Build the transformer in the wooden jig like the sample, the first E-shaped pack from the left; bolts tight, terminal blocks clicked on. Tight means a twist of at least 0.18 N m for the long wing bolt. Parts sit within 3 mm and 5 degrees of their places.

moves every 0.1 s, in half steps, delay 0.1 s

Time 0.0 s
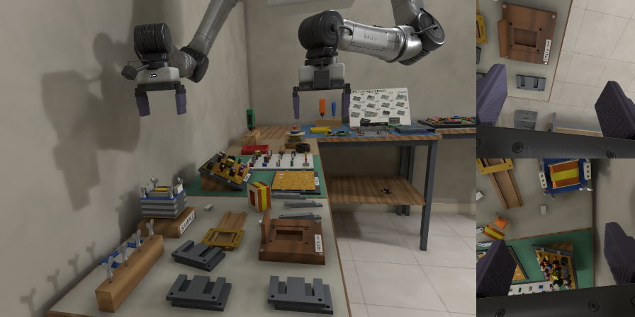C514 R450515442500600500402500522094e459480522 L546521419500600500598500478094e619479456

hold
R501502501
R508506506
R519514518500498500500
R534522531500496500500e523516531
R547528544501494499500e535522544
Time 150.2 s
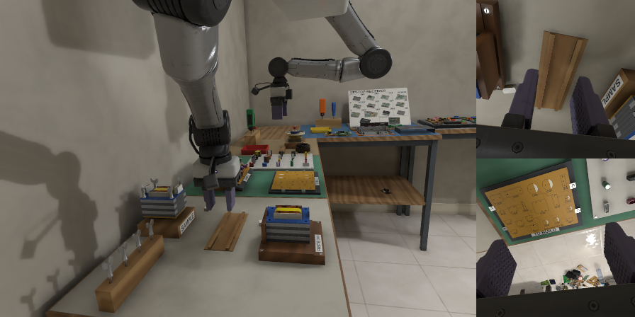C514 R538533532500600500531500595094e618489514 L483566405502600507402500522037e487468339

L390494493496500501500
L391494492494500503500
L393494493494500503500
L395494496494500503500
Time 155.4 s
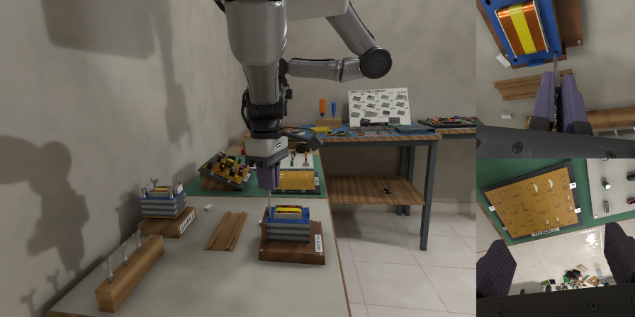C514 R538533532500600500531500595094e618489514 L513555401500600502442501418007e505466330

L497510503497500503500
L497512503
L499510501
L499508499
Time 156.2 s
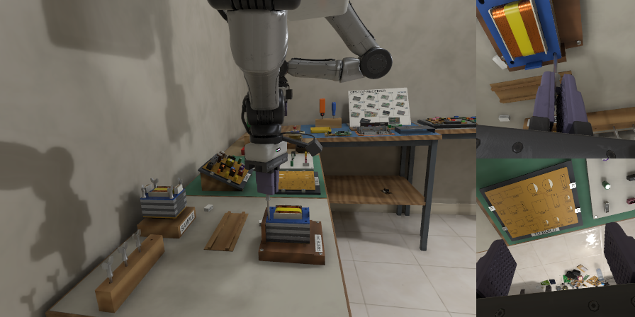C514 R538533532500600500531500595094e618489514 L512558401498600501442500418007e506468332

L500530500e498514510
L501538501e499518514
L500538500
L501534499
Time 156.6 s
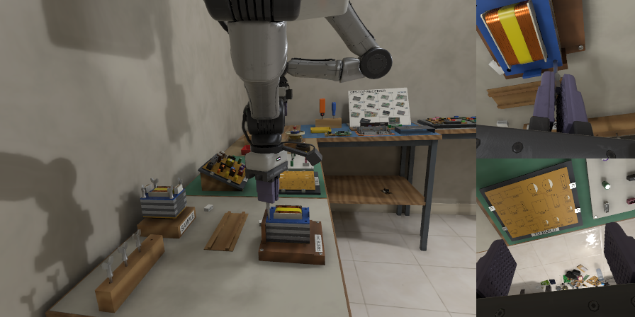C514 R538533532500600500531500595094e618489514 L512564401498600501442500418007e506471333

L500530500
L500522500
L500514500
L500506500
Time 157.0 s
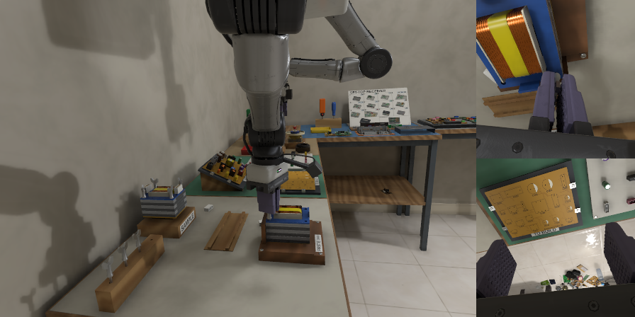C514 R538533532500600500531500595094e618489514 L512569401498600501442500418008e507474336

hold
hold
L500504500500544500500
L500504500500590500500
L499504501500612500500
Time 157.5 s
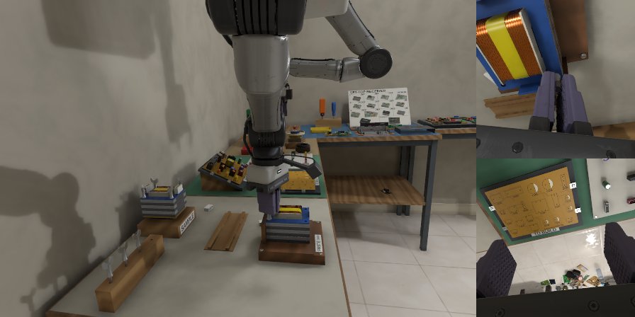C514 R538533532500600500531500595094e618489514 L512569401498600501434500425007e506474336

L499504501500614500500e451496512
L499504501500616500500
L500504500500614500500
L500504500500614500500
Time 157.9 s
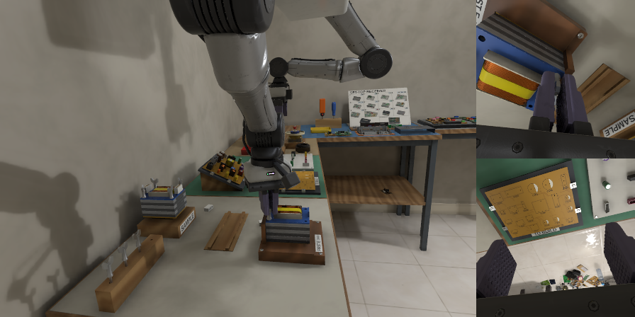C514 R538533532500600500531500595094e618489514 L512569401500600502401500484007e497473338

L500504500500614500500e453496520
L500504500500614500500
L500504500500616500500
L501504501500616500500
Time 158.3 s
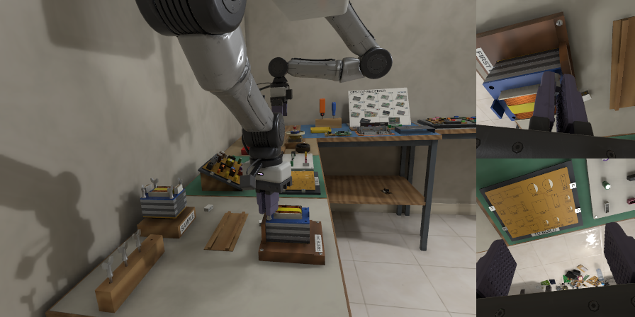C514 R538533532500600500531500595094e618489514 L512569401501600501426500567007e488472342

L501504501500614500500
L501504501500614500500e449498536
L501504501500614500500
L500504500500614500500e462500530
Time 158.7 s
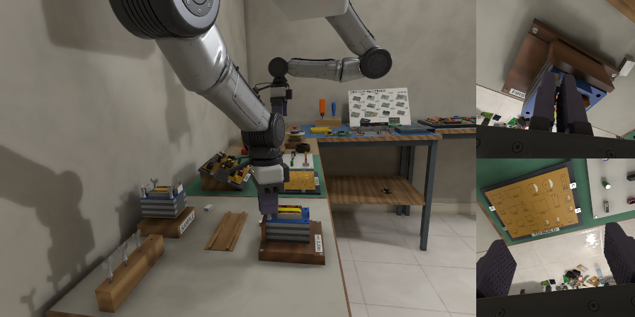C514 R538533532500600500531500595094e618489514 L512569401502600500497500600007e478471347

L501502499500614500500e484502515
L501504499500616500500e496502504
L501504499500616500500e500504503
L501504499500614500500e501504501
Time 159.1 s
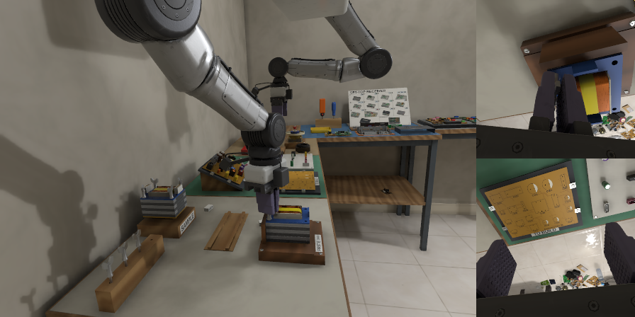C514 R538533532500600500531500595094e618489514 L512570401501600499570500571007e474471351

L501502499500606500500e504502499
L501502499500570500500
Le504502499
hold
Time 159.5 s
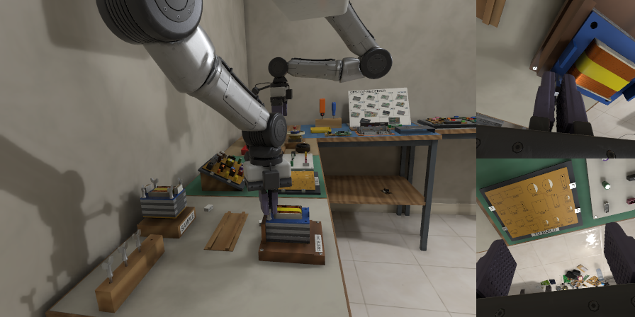C514 R538533532500600500531500595094e618489514 L512570401500600498599500510007e474472351

hold
L501502499501450501529
L501502499503400500500
L501502499503374500500
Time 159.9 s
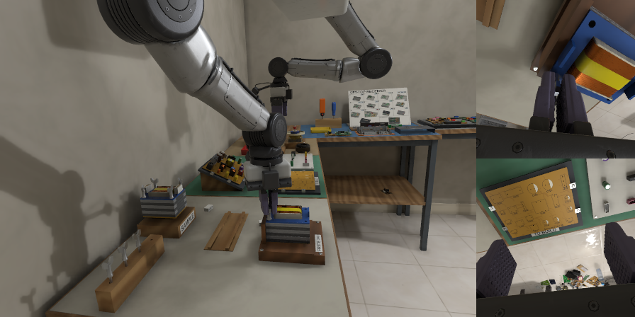C514 R538533532500600500531500595094e618490514 L512570401500600499598500519007e476472350

L501502499501372501500
L501502499500372500500
L500500500500372500500
L499500499500374500500
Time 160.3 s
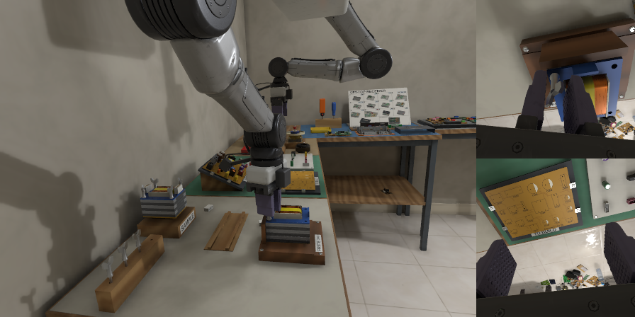C514 R538533532500600500531500595094e618490514 L512570401500600500557500582022e487473343

L500500500500374500500
L500500500500374500500
L500500500500374500500
L500500500500374500500
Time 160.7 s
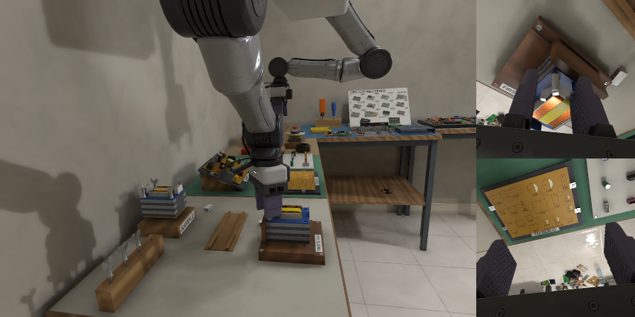C514 R538533532500600500531500595094e618490514 L512570401500600500460500592036e496473339

L500500500500374500474
L500500500500374500500
L500500500500390500500e538504494
L500500500500472500500
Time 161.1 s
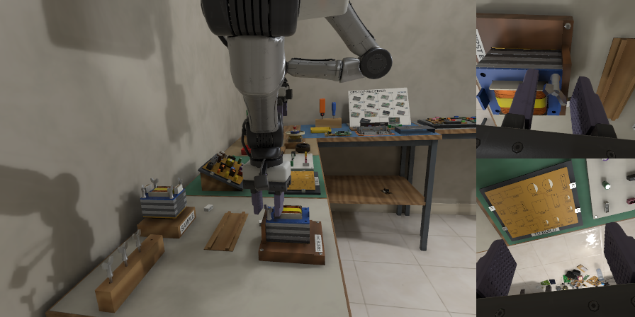C514 R538533532500600500531500595094e618490514 L512570401500600500403500526036e507474336

L499500501500564500500
L497500500500616500500
L500500500500628500500
L500500500500628500500
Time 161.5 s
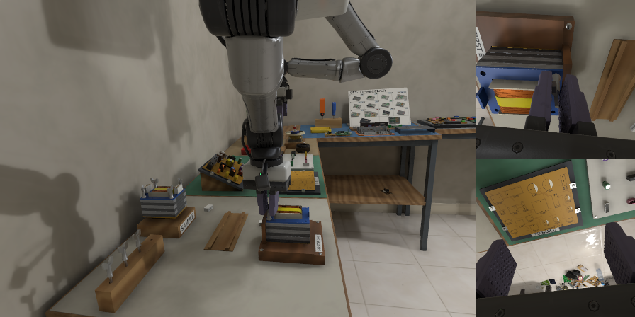C514 R538533532500600500531500595094e618489514 L512570401500600500411500545011e504474337

L500500500500626500497
L500500500500626500500
L500500500500626500500
L500500500500628500500
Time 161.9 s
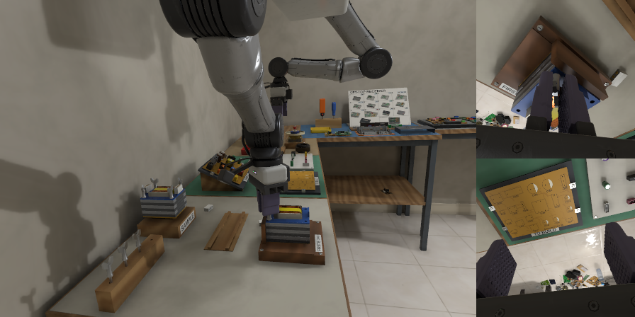C514 R538533532500600500531500595094e618489514 L512570401500600500469500595011e494473339

L500500500500628500500
L500500500500626500500e448496526
L500500500500626500500
L500500500500626500500
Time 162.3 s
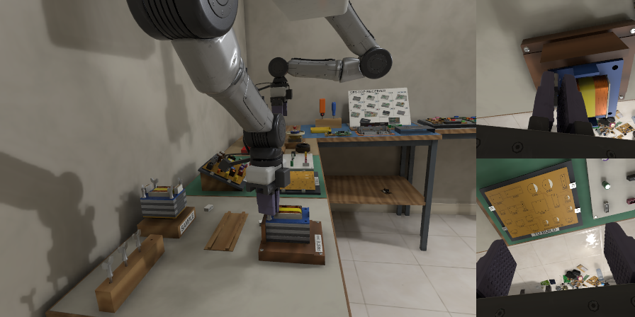C514 R538533532500600500531500595094e618489514 L512570401500600500565500576008e484472344

L500500500501618499505
L500500500500576500500
L500500500500530500500
hold
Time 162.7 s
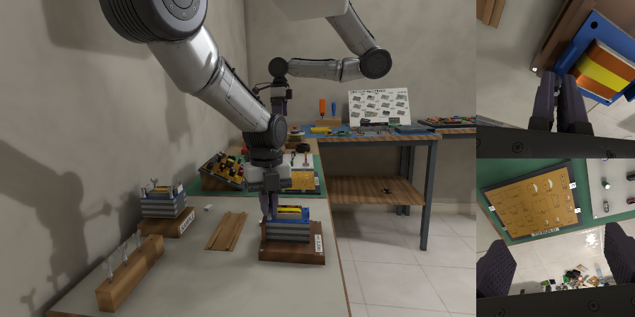C514 R538533532500600500531500595094e618490514 L512570401500600500600500510008e475472350

hold
L500500500500500500497
hold
hold
L500500500500450500523
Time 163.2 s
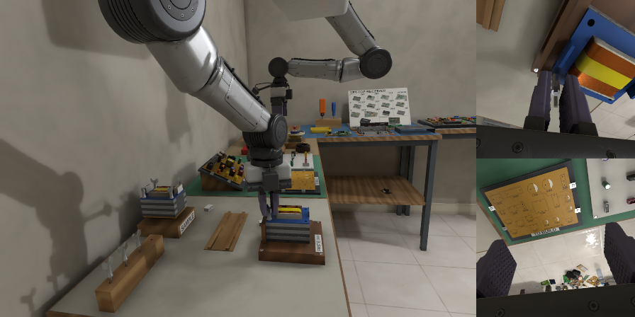C514 R538533532500600500531500595094e618490514 L512570401500600500600500507013e475472350

L500500500500400500500
L501500499500374500500
L500500500500374500500
L500500500500374500500
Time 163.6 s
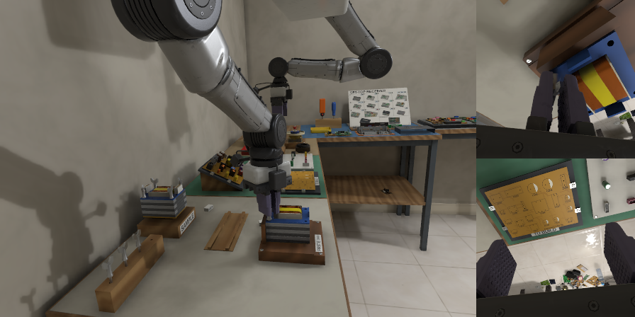C514 R538533532500600500531500595094e618490514 L512570401500600500580500559010e482472345

L500500500500374500500
L500500500500374500500
L500500500499374501500
L500500500499374501500
